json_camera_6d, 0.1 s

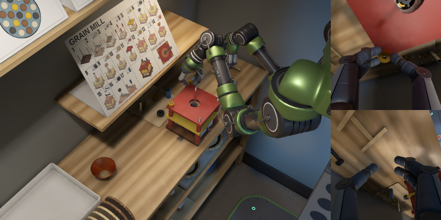R 275 -218 1895, -15 65 75, 34 74 -57, 32, tips 0 -25 146, 12 24 147, -12 24 147. L 105 -119 1756, -4 56 83, -91 32 -26, 16, tips 0 16 145, 12 -17 146, -12 -17 146. Base. Camera 1427, 1 -65 -76
{"right": {"position": [0.275, -0.218, 1.895], "rotation": [0.926, -0.169, 0.337, 0.344, 0.742, -0.575], "gripper": 0.032, "thumb": [0.000, -0.025, 0.146], "index": [0.012, 0.024, 0.147], "middle": [-0.012, 0.024, 0.147]}, "left": {"position": [0.105, -0.119, 1.756], "rotation": [0.405, 0.766, -0.500, -0.914, 0.315, -0.257], "gripper": 0.016, "thumb": [0.000, 0.016, 0.145], "index": [0.012, -0.017, 0.146], "middle": [-0.012, -0.017, 0.146]}, "base": [0.000, 0.000, 0.000]}

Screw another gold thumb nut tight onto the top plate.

{"right": {"position": [0.275, -0.218, 1.894], "rotation": [0.926, -0.169, 0.336, 0.344, 0.742, -0.575], "gripper": 0.032, "thumb": [0.000, -0.025, 0.146], "index": [0.012, 0.025, 0.146], "middle": [-0.012, 0.024, 0.147]}, "left": {"position": [0.105, -0.115, 1.760], "rotation": [0.405, 0.766, -0.500, -0.914, 0.315, -0.257], "gripper": 0.001, "thumb": [0.000, 0.003, 0.140], "index": [0.012, -0.005, 0.142], "middle": [-0.012, -0.005, 0.142]}, "base": [0.000, 0.000, 0.000]}
